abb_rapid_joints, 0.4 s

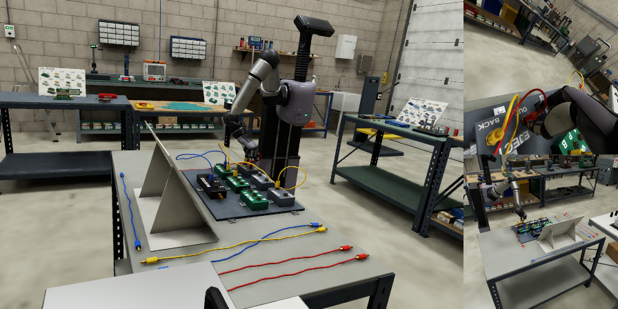R joints 133 18 -45 119 -101 62 32, 333 -320 88, -9 14 -99, 79 61 2, 12, tips 12 23 104, 12 56 105, 6 38 54, -8 35 49. Torso joints 828. Base. Camera 1590 -775 503, -92 27 -29, 25 96 8
MoveAbsJ [133.4,18.4,-45.2,118.6,-101.5,62.1,31.6], vmax, fine, tool0;
g_MoveTo 11.7;
Set_thumb [12.0,22.8,104.1];
Set_index [12.5,55.7,105.1];
Set_middle [5.7,38.4,54.4];
Set_ring [-8.2,35.1,48.9];
Set_torso [827.6];
Set_base [0.0,0.0,0.0];

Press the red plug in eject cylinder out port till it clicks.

MoveAbsJ [134.2,16.5,-46.2,118.8,-102.6,62.6,33.9], vmax, fine, tool0;
g_MoveTo 12.7;
Set_thumb [12.1,21.8,104.1];
Set_index [12.3,56.4,105.1];
Set_middle [5.7,37.2,60.4];
Set_ring [-8.2,33.8,54.9];
